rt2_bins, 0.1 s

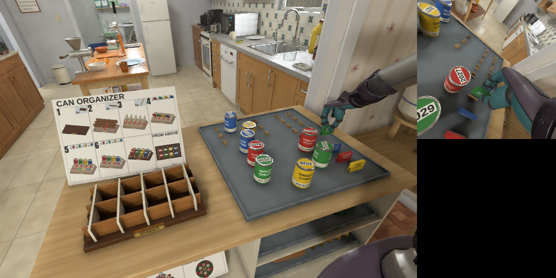R 541 -236 101, 0 0 -100, 100 0 0, 7, tips 15 35 124, 24 57 126, 7 57 125, -10 42 56, -22 42 51. Base. Camera 32 382 528, 79 -22 -57, -30 -95 -5

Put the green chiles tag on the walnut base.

0 126 138 141 128 128 128 255 128 128 128 128 128 128 128 128 128 128 128 128 128 128 128 128 128 128
